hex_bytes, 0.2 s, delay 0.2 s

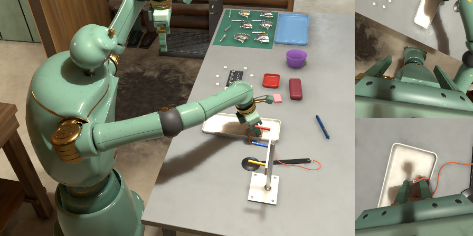R 221 1026 1092, 33 94 9, 23 1 -97, 27. L -92 676 1196, 0 100 0, -7 0 -100, 110. Camera 1051, -5 65 75, 100 8 0

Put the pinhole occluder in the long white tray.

8317F87677E3844823C068007FF800800800800000
